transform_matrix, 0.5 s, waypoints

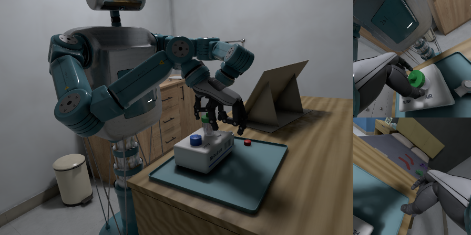R 582 -179 186, 1 13 -99, 99 -10 0, 35, tips 15 13 124, 15 81 125, 7 44 74. L 448 -8 149, 0 0 -100, 98 22 0, 41, tips 15 -8 125, 15 -85 126, 6 -43 74. Base. Camera 783 -711 406, -53 79 -31, 84 53 -8
right matrix: 0.102 0.995 0.014 0.582 0.986 -0.103 0.130 -0.179 0.131 0.001 -0.991 0.186; gripper: 0.035; thumb: 0.015 0.013 0.124; index: 0.015 0.081 0.125; middle: 0.007 0.044 0.074
left matrix: -0.217 0.976 0.000 0.448 0.976 0.217 0.005 -0.008 0.005 0.001 -1.000 0.149; gripper: 0.041; thumb: 0.015 -0.008 0.125; index: 0.015 -0.085 0.126; middle: 0.006 -0.043 0.074
base: 0.000 0.000 0.000

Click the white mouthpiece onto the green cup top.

right matrix: 0.105 0.994 0.014 0.582 0.984 -0.106 0.140 -0.179 0.140 -0.001 -0.990 0.185; gripper: 0.011; thumb: 0.016 0.034 0.121; index: 0.017 0.060 0.122; middle: 0.007 0.044 0.072
left matrix: -0.345 0.938 -0.007 0.437 0.938 0.345 0.024 0.004 0.025 0.001 -1.000 0.213; gripper: 0.042; thumb: 0.016 -0.008 0.125; index: 0.015 -0.086 0.126; middle: 0.007 -0.043 0.074
